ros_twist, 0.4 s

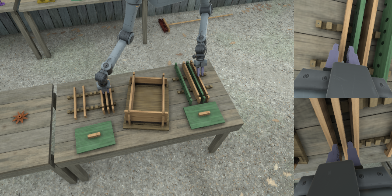R 256 -619 108, -17 3 -98, -20 -98 0, 24. L 411 151 105, 49 -11 -87, -21 -98 0, 24. Base. Camera 1258 -727 1390, -52 24 -82, 42 91 0

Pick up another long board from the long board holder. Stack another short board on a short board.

right_twist: {linear: {x: -0.007, y: -0.002, z: -0.025}, angular: {x: 0.00, y: 0.00, z: -0.02}}
right_gripper: {position: 0.024}
left_twist: {linear: {x: 0.000, y: 0.000, z: -0.010}, angular: {x: 0.00, y: 0.00, z: 0.00}}
left_gripper: {position: 0.024}
cmd_vel: {linear: {x: 0.000, y: 0.000}, angular: {z: 0.000}}
